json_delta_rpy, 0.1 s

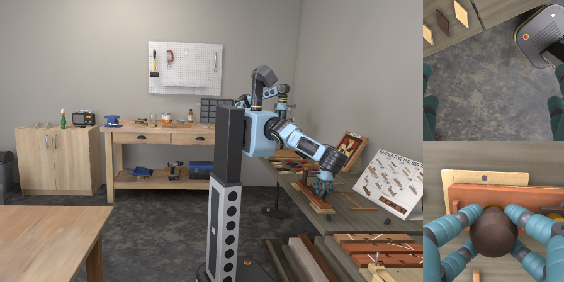R 349 -252 82, 0 0 -100, 24 97 0, 19, tips 19 -17 130, 19 18 130, -19 19 130, -19 -18 130. L 389 246 386, 0 0 -100, -65 -76 0, 112, tips 18 66 131, 19 -66 131, -19 -66 131, -19 66 131. Base. Camera -748 -1399 660, 36 91 -21, 93 -36 4

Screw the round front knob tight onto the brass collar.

{"right": {"rotation": {"roll": 0.0, "pitch": 0.0, "yaw": -0.3}, "grip": 0.04}}
